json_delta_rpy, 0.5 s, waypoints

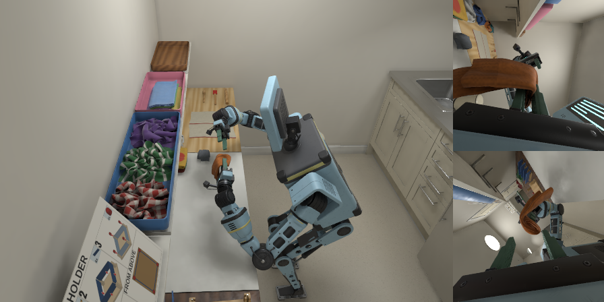R 461 -115 327, -1 98 -18, -41 -17 -90, 56. L 457 0 302, -1 -98 20, -26 20 94, 13. Base. Camera 516 1232 1348, -5 -78 -62, -100 4 2

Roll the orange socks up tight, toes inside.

{"right": {"position": {"x": 1.4, "y": -1.8, "z": -0.3}, "rotation": {"roll": 0.1, "pitch": 16.6, "yaw": -3.1}, "grip": 0.58}, "left": {"position": {"x": -0.9, "y": -0.5, "z": 0.2}, "rotation": {"roll": -0.7, "pitch": -18.7, "yaw": 4.1}, "grip": 0.11}, "base": {"forward": 0.1, "left": 0.0, "turn_left": 0.0}}
